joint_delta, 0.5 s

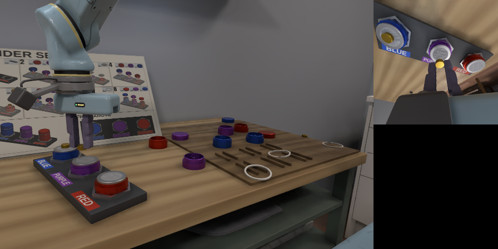R joints -49 50 -20 79 2 63 49, 541 375 78, 0 0 -100, -67 -75 0, 16. Torso joints 504. Base. Camera 73 430 206, 83 -51 -21, -52 -85 2

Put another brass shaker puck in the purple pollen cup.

R504513506513515469502498 B500500500
